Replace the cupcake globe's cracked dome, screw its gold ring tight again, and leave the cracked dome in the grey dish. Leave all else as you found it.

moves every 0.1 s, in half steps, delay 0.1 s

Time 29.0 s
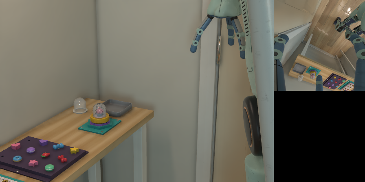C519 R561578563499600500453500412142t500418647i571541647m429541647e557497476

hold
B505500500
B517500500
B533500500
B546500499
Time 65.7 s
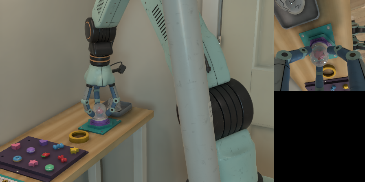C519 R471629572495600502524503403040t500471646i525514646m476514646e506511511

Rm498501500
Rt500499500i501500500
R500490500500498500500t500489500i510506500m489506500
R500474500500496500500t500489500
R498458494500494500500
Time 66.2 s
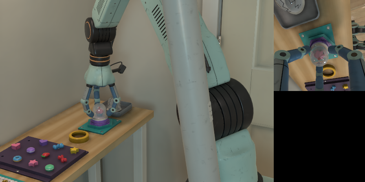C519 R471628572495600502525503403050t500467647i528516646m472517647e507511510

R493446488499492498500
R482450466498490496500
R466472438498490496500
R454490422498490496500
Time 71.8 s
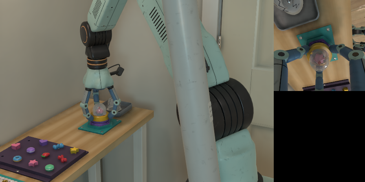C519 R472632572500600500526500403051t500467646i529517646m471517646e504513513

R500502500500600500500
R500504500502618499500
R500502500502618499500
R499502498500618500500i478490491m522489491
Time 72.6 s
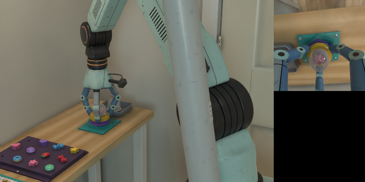C519 R472632572500600500406500466051t500467646i529517646m471517646e504513513

R500502500500618500500
R500502500500618500500
R500502500500618500500
R500502500500618500500
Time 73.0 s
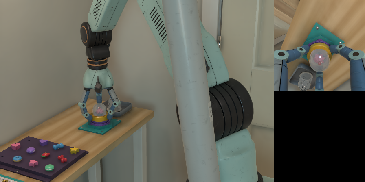C519 R472632572500600500415500552051t500467646i529517646m471517646e504513513

R500502500500618500500
R500502500500618500500
R500502500500620500500
R500502500500618500500
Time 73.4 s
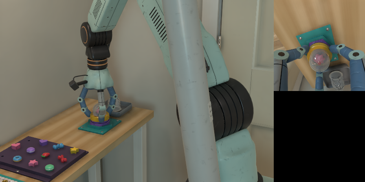C519 R472632572500600500488500599051t500467646i529517646m471517646e504513513

R500502500500618500500
R500502500500616500500
R500502500500618500500
R500502500500618500500
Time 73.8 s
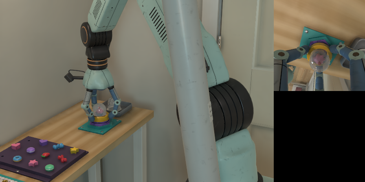C519 R471632572500600500570500571051t500467646i529517646m471517646e504513513

R500502500500618500500
R500502500500616500500i477490491m522489491
R500504500500618500500t500512497i483493495m517491494
R500504500499618498500t500504499i494497499m506497499
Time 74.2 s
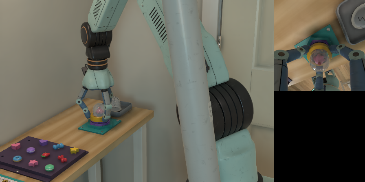C519 R471632572499600500600501491051t500467646i529517646m471517646e504513513

R500502500499612498500t500499500i501500500m499500500
R500502500502568499500t500497500i502501500m497502500
R500502500502516499500t500496500i503502500m497502500
R499502498500454500500m498501500
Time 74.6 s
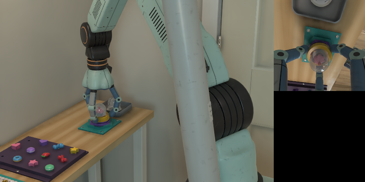C519 R472632572500600500567500426056t500465646i531517646m469518647e504514513

R500500500498406501500i501501500m498501500
R500500500500386500500i501501500
R500500500500384500500t500499500
R500500500500384500500
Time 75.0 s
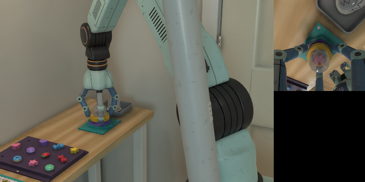C519 R472633572500600500597500474061t500462646i533519646m467519646e504514513

R500500500498384501500
R500500500498384501500
R501500502500384500500
R500500500500382500500
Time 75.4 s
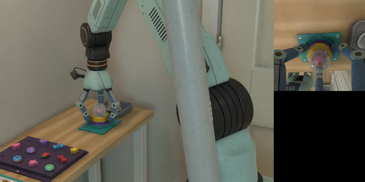C519 R471633572500600500582500558062t500461646i534519646m466520646e504514513

R500498500498384501500
R500498500498384501500
R500500500500384500500
R500500500500384500500
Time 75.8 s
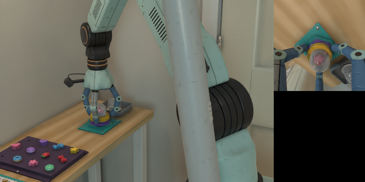C519 R472632572500600500507500600062t500461646i534519646m466520646e504514513

R500500500500382500500
R500500500500386500500
R500500500500384500500
R500500500500384500500
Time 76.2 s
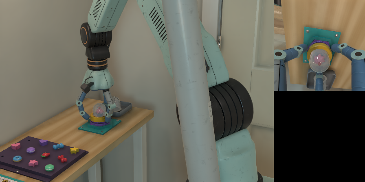C519 R472632572500600500427500568062t500461646i534519646m466520646e504513513

R500500500499384498500
R500500500499386498500
R500500500498384501500
R500500500498382501500
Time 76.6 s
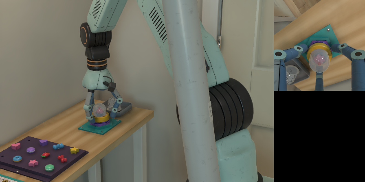C519 R472632572500600500401500488062t500461646i534519646m466520646e504514513

R500500500500382500500
R500500500500382500500
R500500500500384500500
R500500500500382500500
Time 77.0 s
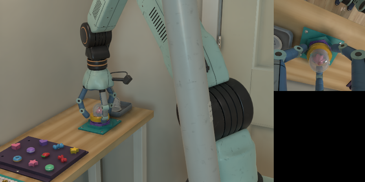C519 R472632572500600500447500415062t500461646i534519646m466520646e504514513

R500500500500392500500t500504500i496498500m504498500
R500500500500424500500
R500500500500462500500t500504500m504497500
R500500500500486500500t500501500i497498500m504497500
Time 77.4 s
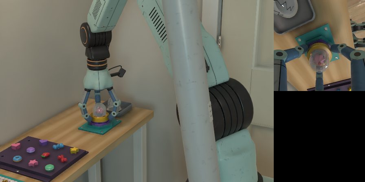C519 R472632572500600500520500402057t500464646i531518646m469518646e504514513

R500500500500496500500t500504499i495496499m506497498
Rt500514496i483489494m518490493
Rt500523492i473484487m528485487
R500500500500508500500t500524491i472483486m529484486
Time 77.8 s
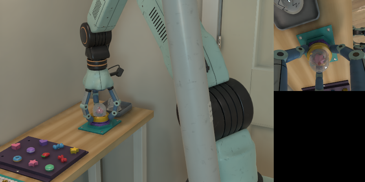C519 R472632572500600500527500404053t500465646i530517646m471517646e504514513

R500500500500550500500t500522492i473484487m527485487
R500500500500594500500t500520492i475485488m525486488
R500500500500614500500t500520493i475485489m524486489
R500500500500618500500t500519493i476486489m523487489
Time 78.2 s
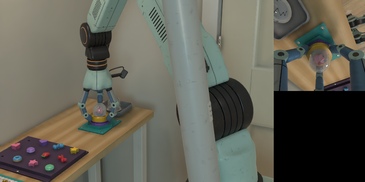C519 R471632572500600500490500400051t500466646i529517646m472517646e504514513

R500500500500620500500m523487490
R500500500502620499500
R500500500502618499500
R500500500500618500500
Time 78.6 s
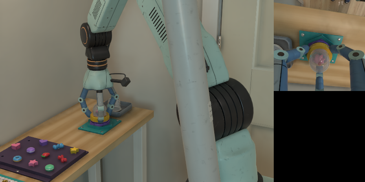C519 R471633572500600500416500446051t500466646i529517646m472517646e504514513

R500500500500618500500t500518494i477486490m522487490
R500500500500620500500
R499500498500620500500
R500500500500620500500
